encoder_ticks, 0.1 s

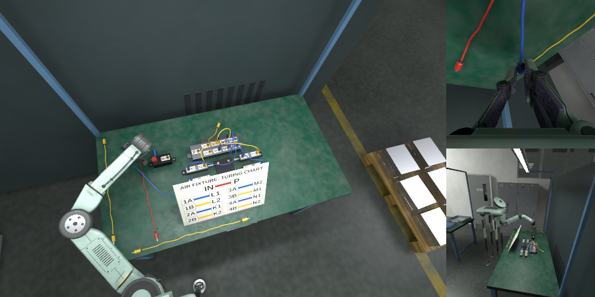R joints -36 112 96 87 -82 -100 -89, 833 42 105, 21 51 -84, -69 68 24, 12. Torso joints 596. Base. Camera 294 -223 1189, 39 -19 -90, -28 -96 8
1640,3317,3138,3035,1117,907,1039,12,596,0,0,2048

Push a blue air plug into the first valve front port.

1648,3313,3081,2977,1035,892,1034,0,595,0,0,2048
